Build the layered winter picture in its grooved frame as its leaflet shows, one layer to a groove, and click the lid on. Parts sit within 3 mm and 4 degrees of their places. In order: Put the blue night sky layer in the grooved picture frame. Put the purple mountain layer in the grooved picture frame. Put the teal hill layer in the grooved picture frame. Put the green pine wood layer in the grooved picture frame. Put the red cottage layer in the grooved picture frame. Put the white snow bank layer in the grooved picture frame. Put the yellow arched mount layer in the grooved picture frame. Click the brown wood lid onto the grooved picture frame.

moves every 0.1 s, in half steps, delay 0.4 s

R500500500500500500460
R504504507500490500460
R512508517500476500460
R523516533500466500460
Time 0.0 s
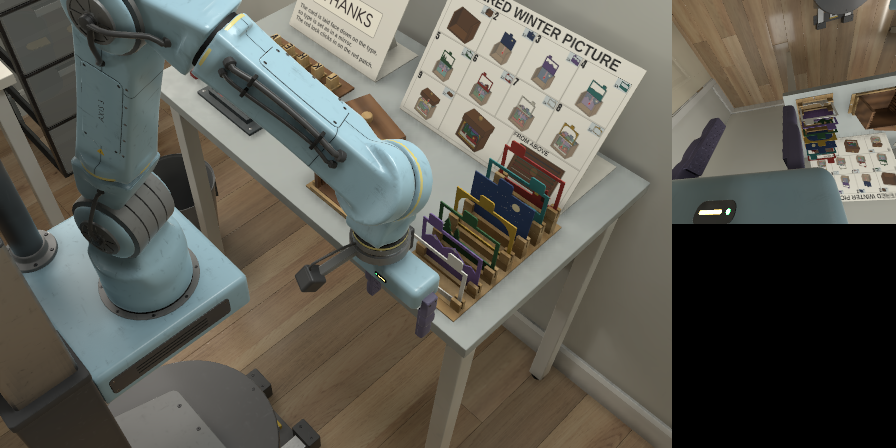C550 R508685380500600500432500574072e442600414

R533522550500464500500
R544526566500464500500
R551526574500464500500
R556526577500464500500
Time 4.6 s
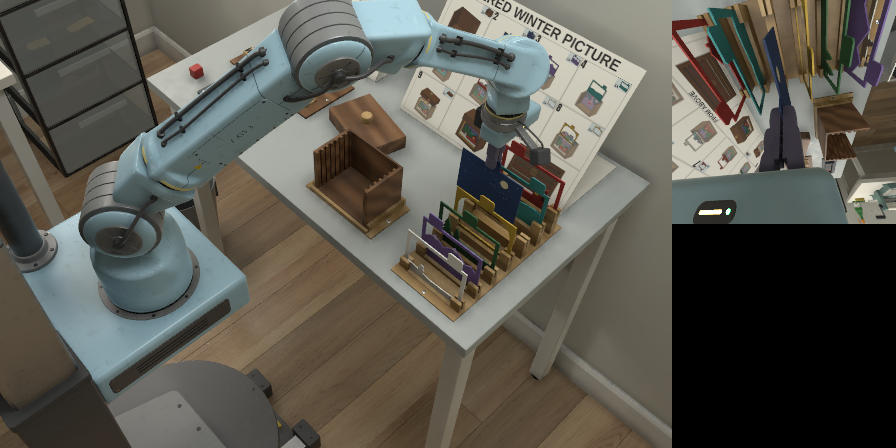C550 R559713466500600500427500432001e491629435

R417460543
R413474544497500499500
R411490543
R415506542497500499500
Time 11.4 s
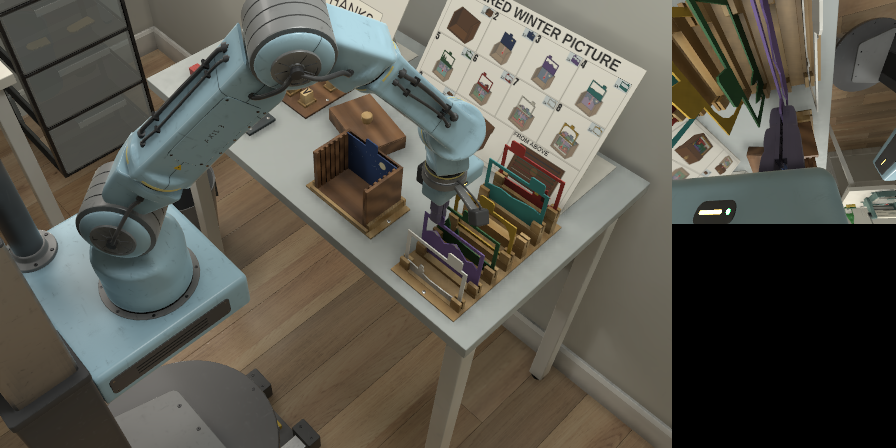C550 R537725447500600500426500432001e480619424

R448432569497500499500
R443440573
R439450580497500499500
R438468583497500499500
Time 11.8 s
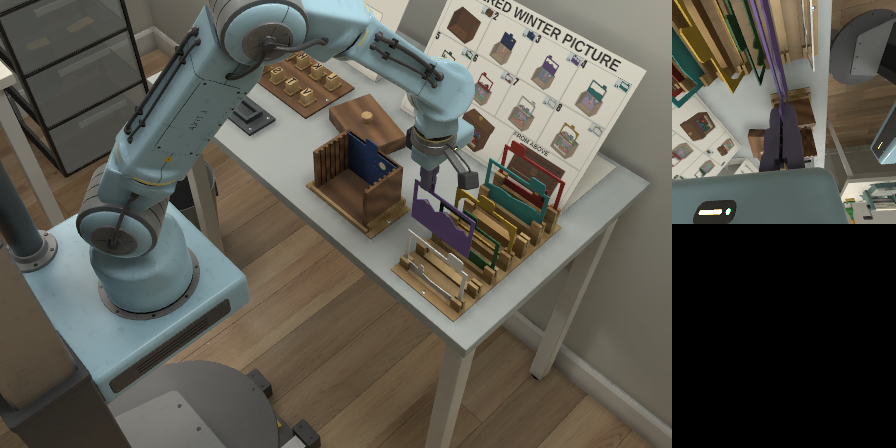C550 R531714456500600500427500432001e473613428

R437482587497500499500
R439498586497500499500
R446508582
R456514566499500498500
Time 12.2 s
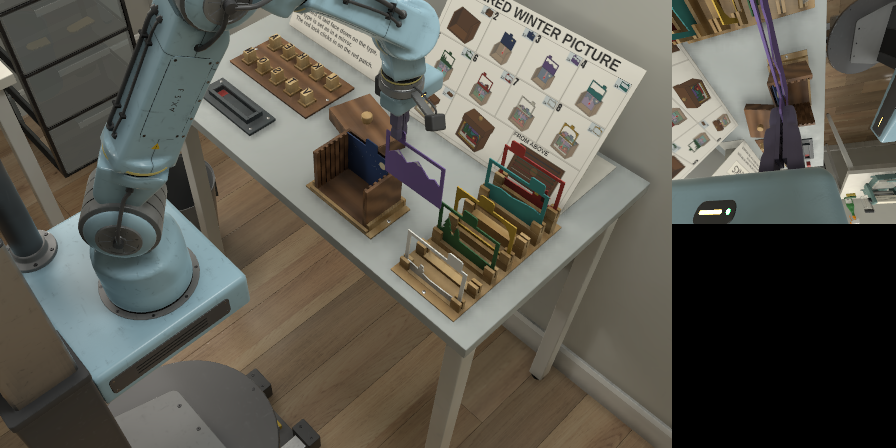C550 R517700474502600498427500432001e459606436

R470516550499500498500e509508520
R483518526
R496518508
R500512500
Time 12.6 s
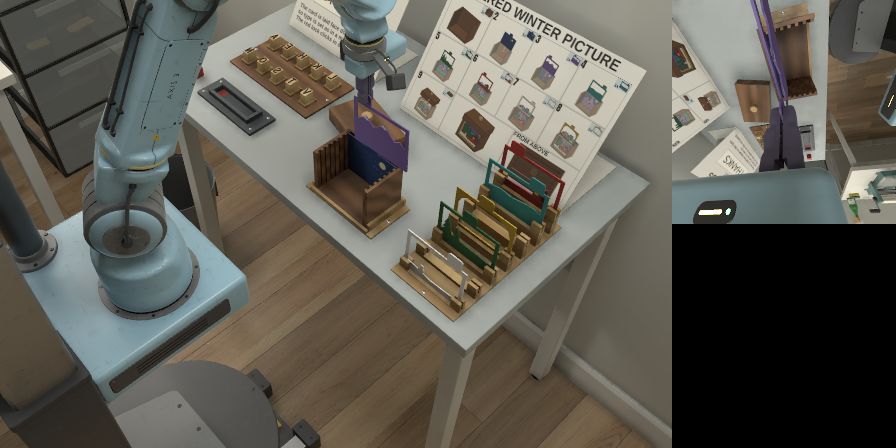C550 R504700492503600497427500432001e456606443

hold
hold
hold
R500508500
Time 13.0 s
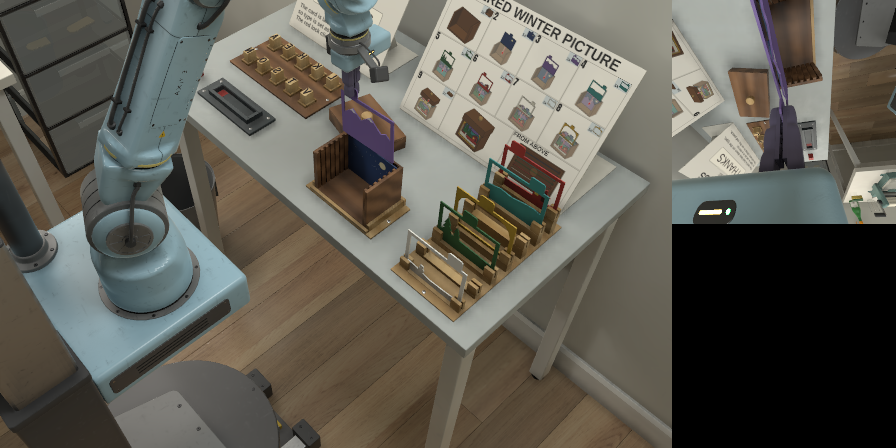C550 R501703497503600496427500432001e458607445

R500518500
R499520503
R497518503
R502520499503500503500
R506526494508500506500
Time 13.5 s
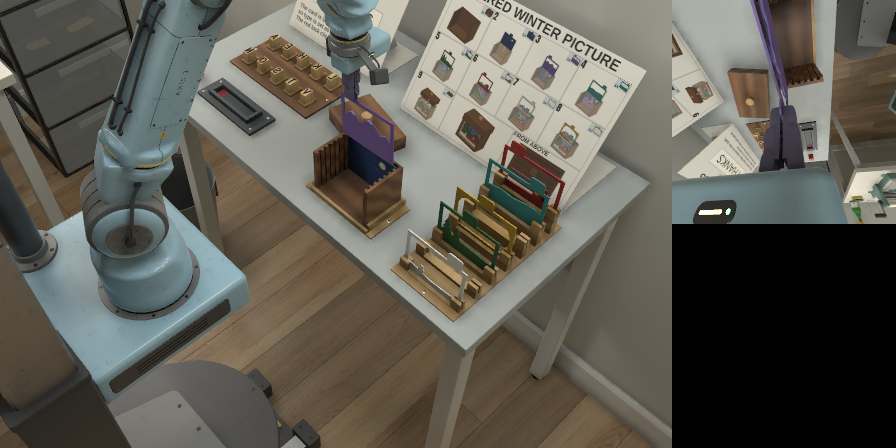C550 R501705497503600496427500432001e459608445

R505548494
R503570495503500503500
R500578500
R500570500
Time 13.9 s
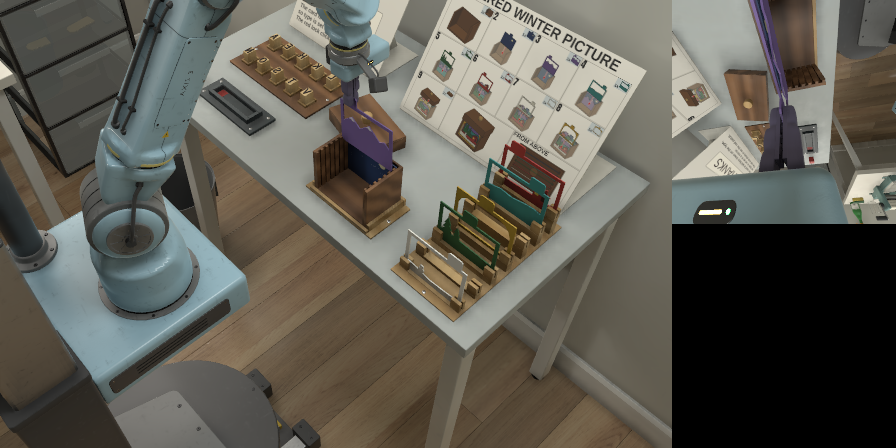C550 R501708497503600497427500432001e461609446

R500550500
R500532500
R499516498
R500506500499500498510
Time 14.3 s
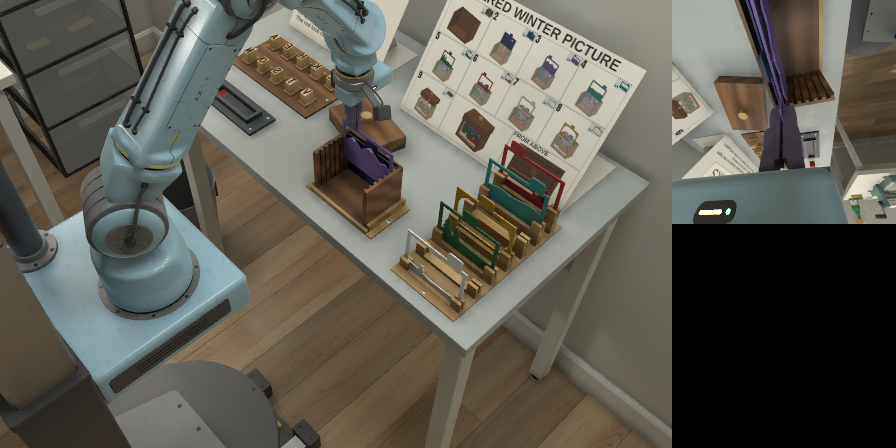C550 R502722496499600500427500432001e469614448

R500500500499500498509
hold
R500500500
hold
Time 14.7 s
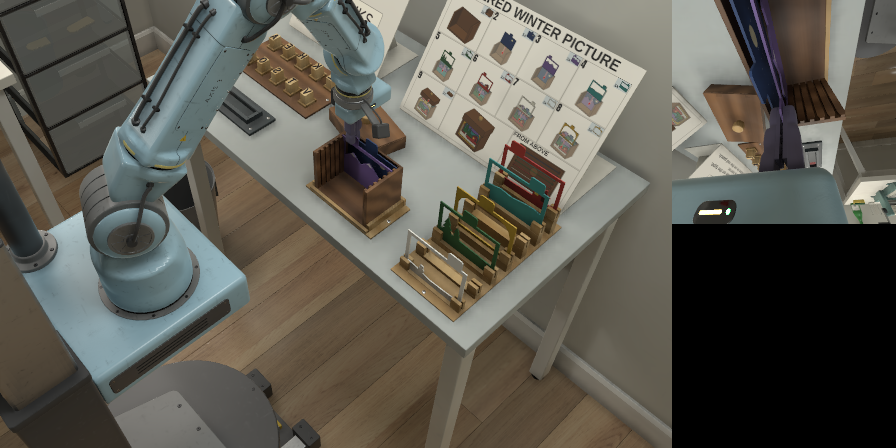C550 R502730496500600500427500432001e473617451

hold
R499484498
R501470497
R517466488
R537472478
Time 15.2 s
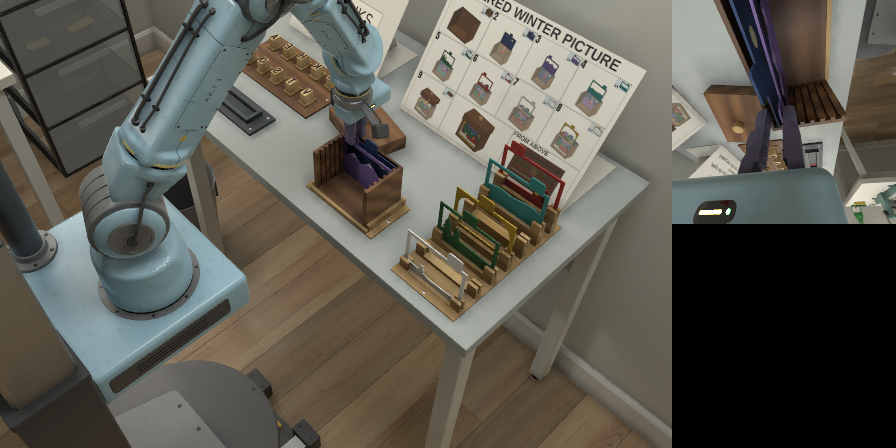C550 R502730496500600500427500432015e473617452

R562470465501500502500
R580464460
R590464454
R593466456
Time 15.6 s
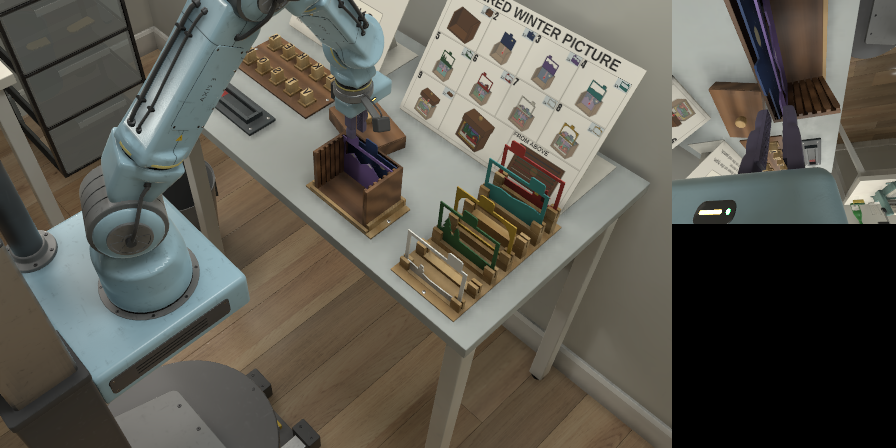C550 R503725495501600500427501432015e471615449

R595470457
R598476458
R600484460
R601494461
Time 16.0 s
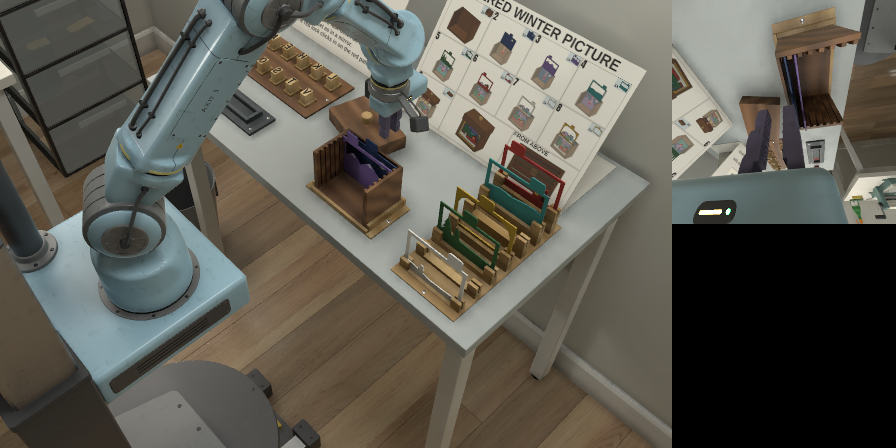C550 R519718487500600500427500432015e475616442

R602504459
R600512458
R599520456
R595524455
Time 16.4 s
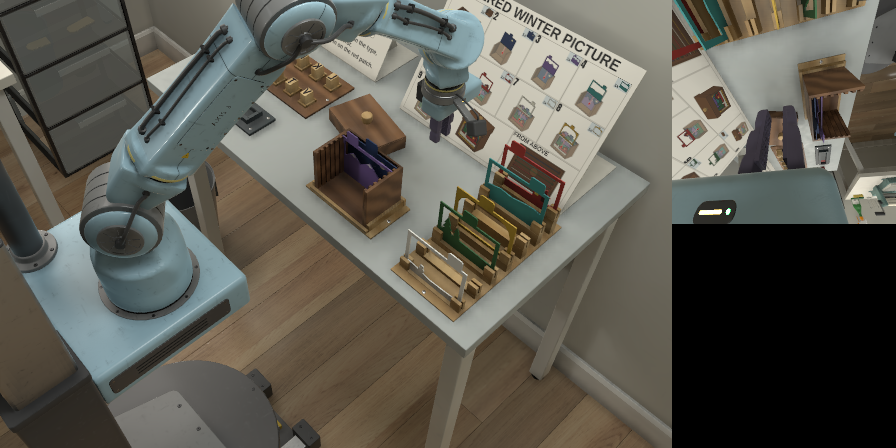C550 R541712478500600501427500432015e483621437

R585526458
R570524463
R547528475
R527530487
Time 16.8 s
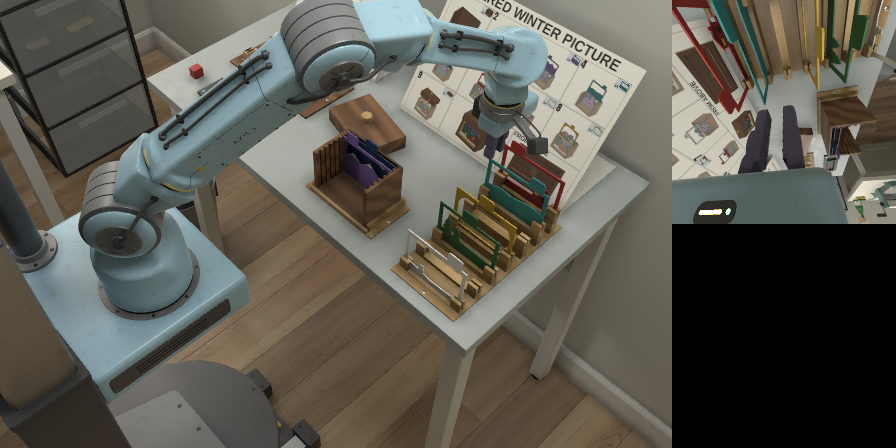C550 R563714469499600501427500432015e495634434

R515526500
R509520508
R504512507
hold
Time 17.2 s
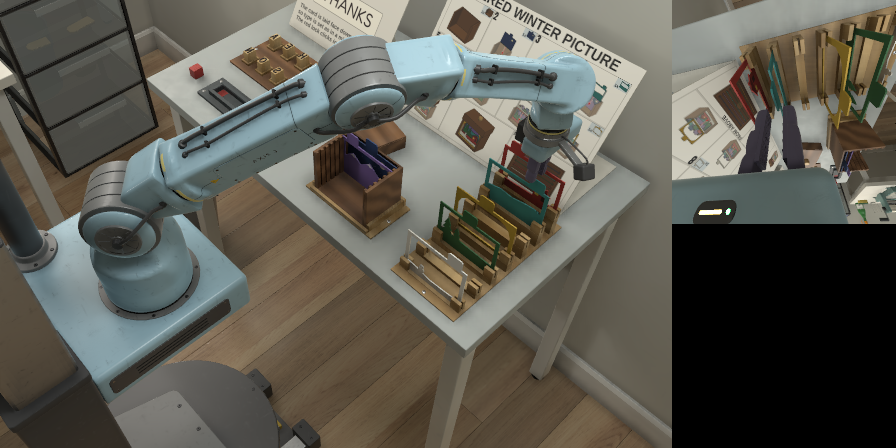C550 R579721460500600501426500432015e506649433

hold
hold
R500500500500500500485
hold
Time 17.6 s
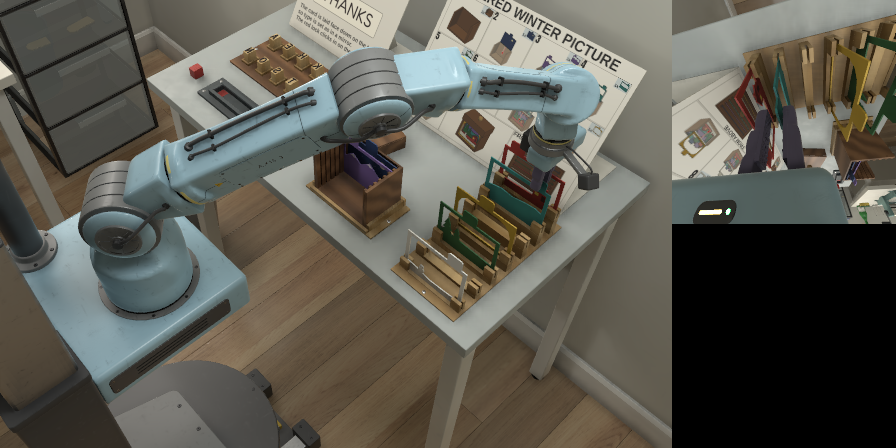C550 R580724461500600501426500432015e507651434

hold
hold
hold
hold
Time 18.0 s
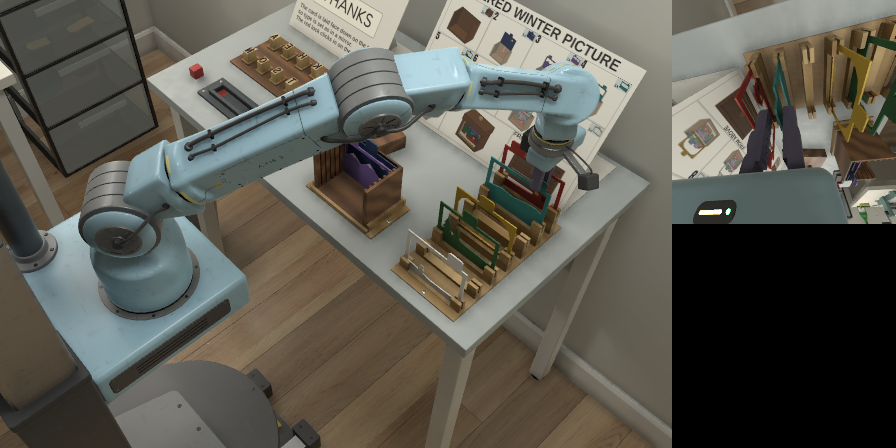C550 R580724461500600501426500432005e507651434

hold
hold
R500484500
R498468501
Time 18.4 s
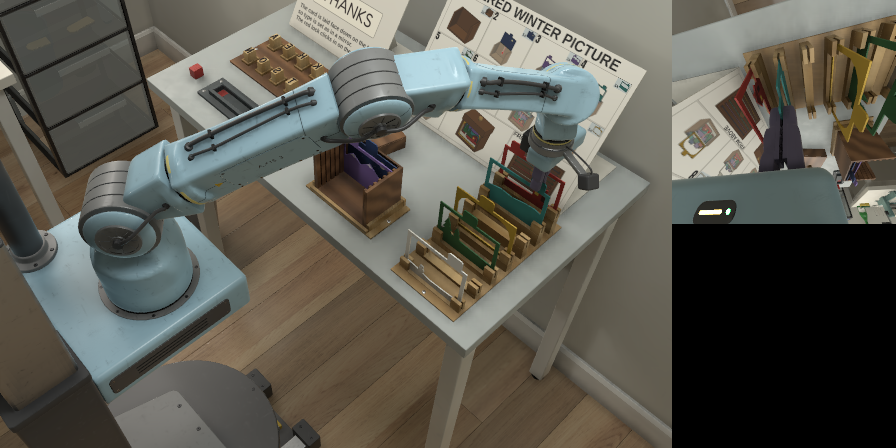C550 R580724461500600501426500432001e507651434

R487460504
R473462508
R448456514
R428454523
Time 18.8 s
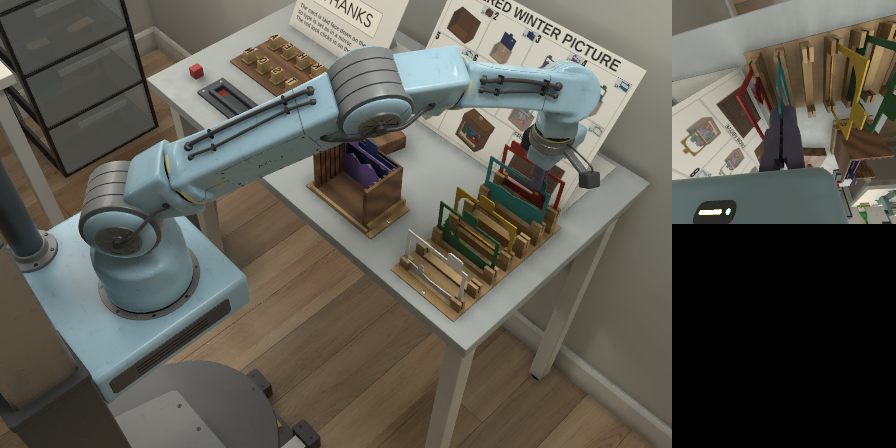C550 R580721461500600501426500432001e506650434

R412452526
R407452525498500501500
R405452526497500499500
R404456527
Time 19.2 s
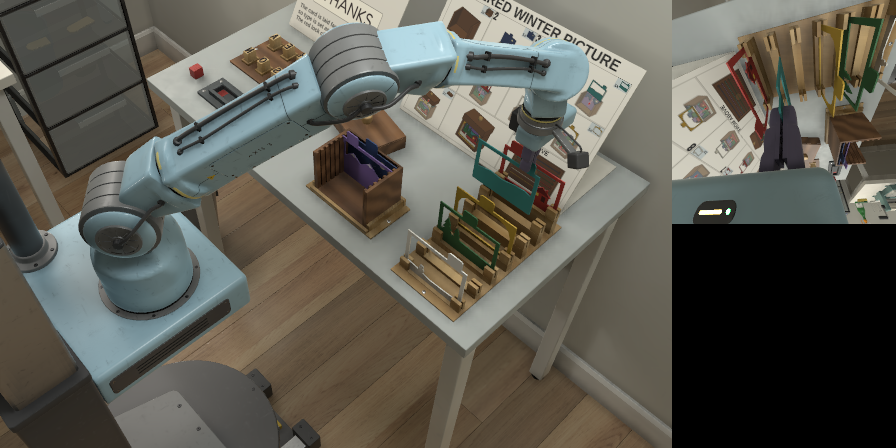C550 R570712465500600501427501432001e498637434

R401460525497500499500
R401464525
R400470528497500499500
R400480528
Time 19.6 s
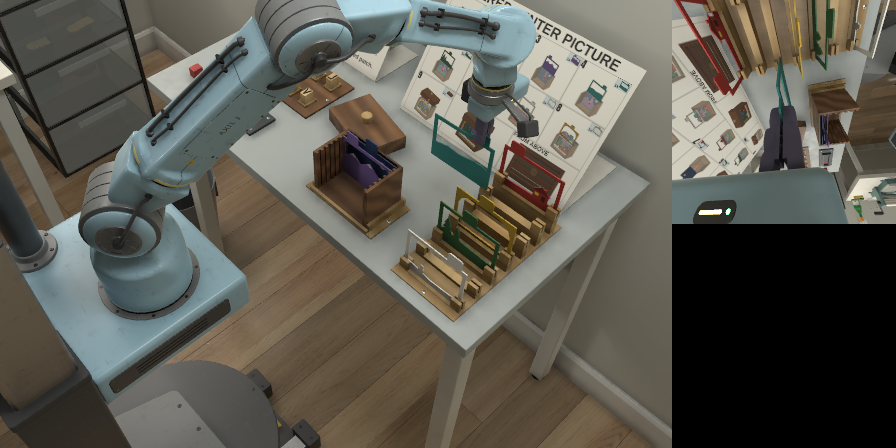C550 R549702470501600499427500432001e482621434

R403494531498500501500
R411508530497500499500
R435522525
R459532517
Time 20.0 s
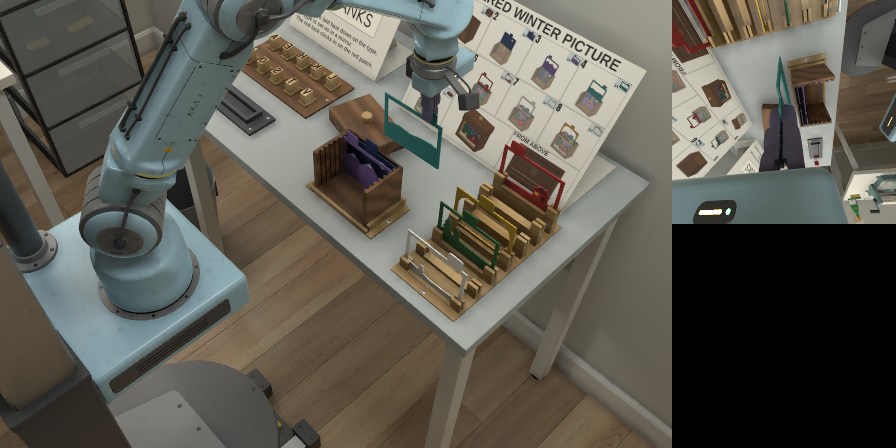C550 R530696475503600498427500432001e470612435

R483532507
R494522502
R500510500
hold
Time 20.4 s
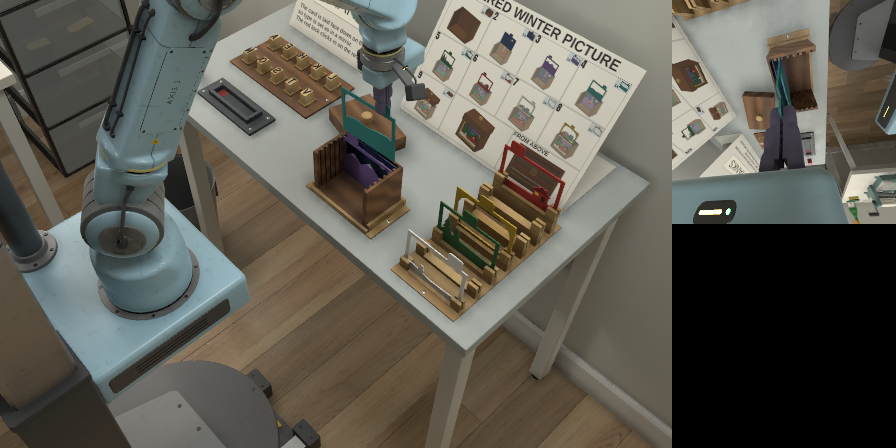C550 R513700481504600496427500432001e459606438

hold
hold
R500510500
R499518498
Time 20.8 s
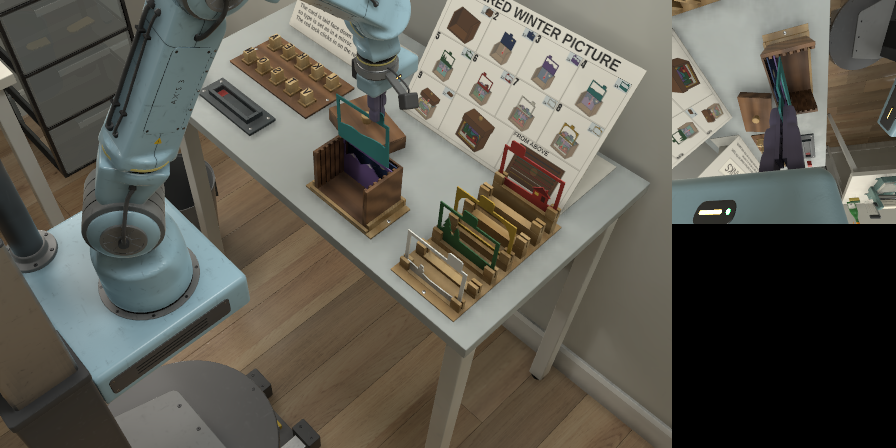C550 R512703481503600496427500432001e460607438

R498520501e514506498
R497518503
R502522499505500503500
R505532494508500506500
R506552492506500506500
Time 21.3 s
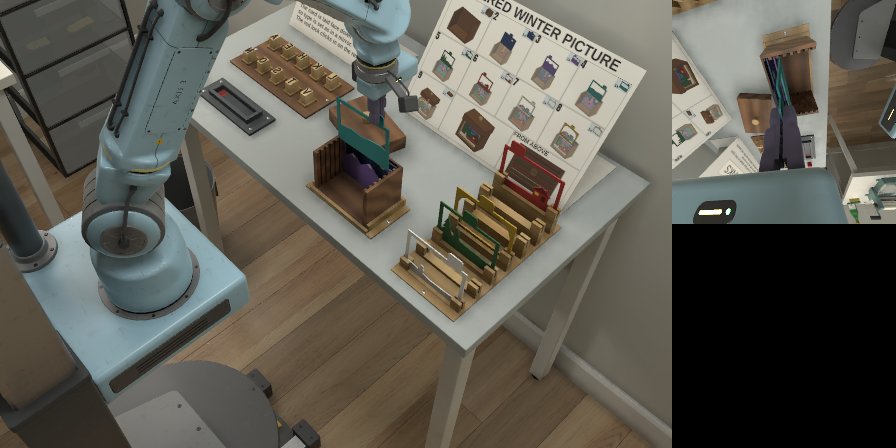C550 R512705481503600496427500432001e462607438

R503572497
R500578500
R500572500
R499552498
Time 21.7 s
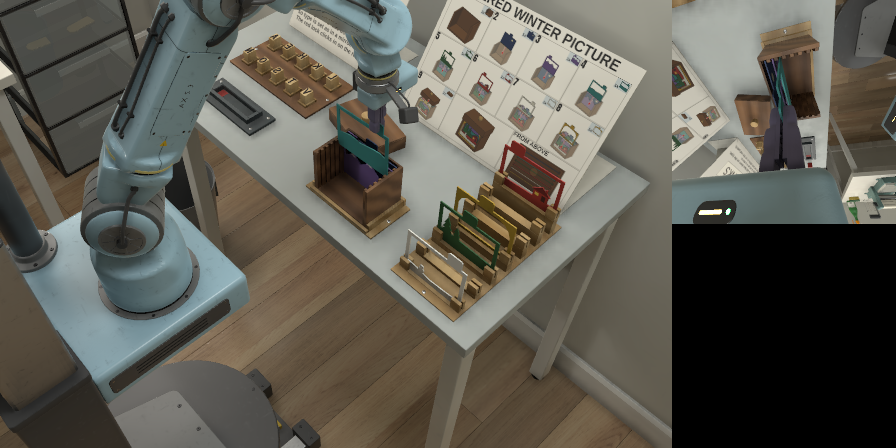C550 R512710481501600499427500432001e465609437

R500530500
R498514501
R500508500500500500510
R500502500500500500509
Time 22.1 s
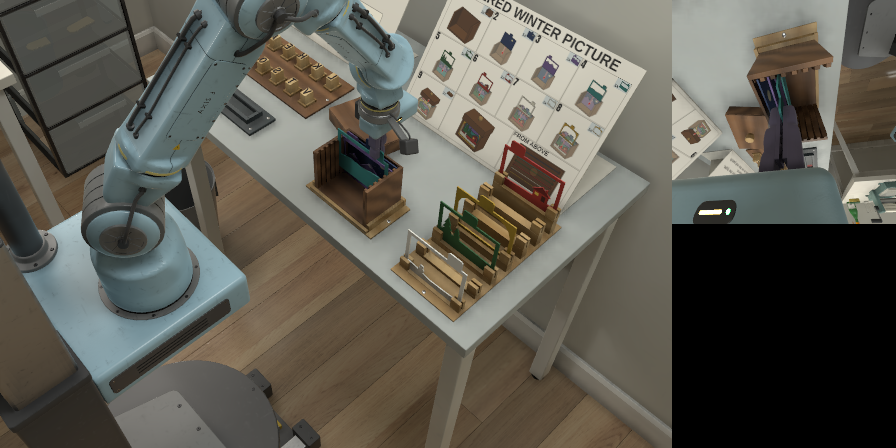C550 R513727481499600500427500432001e476616441

hold
hold
hold
hold
